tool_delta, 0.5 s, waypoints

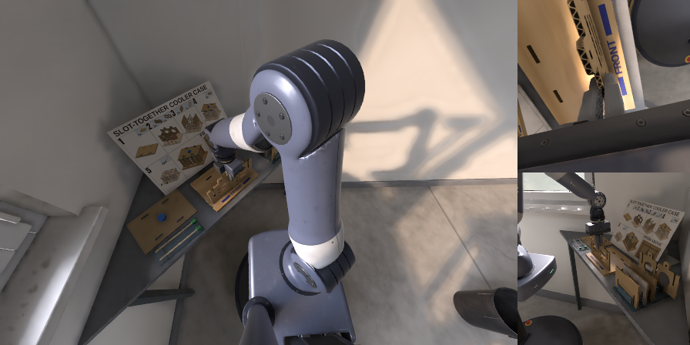R -107 583 357, 0 100 0, 73 0 -69, 6. Base. Camera 1486, 0 84 54, 100 0 0

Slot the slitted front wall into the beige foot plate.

R499500494500500500514 B500500500
